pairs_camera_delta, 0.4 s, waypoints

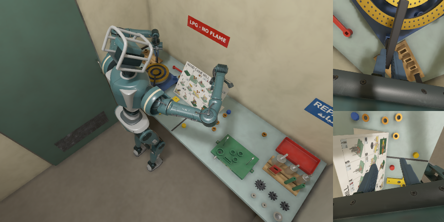R 319 -121 1255, 2 56 83, -46 74 -49, 46. L -87 -505 1693, 2 55 83, -100 -2 4, 12. Base. Camera 2153, -2 -56 -83

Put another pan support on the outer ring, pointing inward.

R: position x=+0 y=+0 z=+0 | L: position x=-1 y=+5 z=+8 rotation rx=-0.1 ry=+0.0 rz=+0.0 grip=-12 | base forward=+0 left=+0 turn_left=+0.0
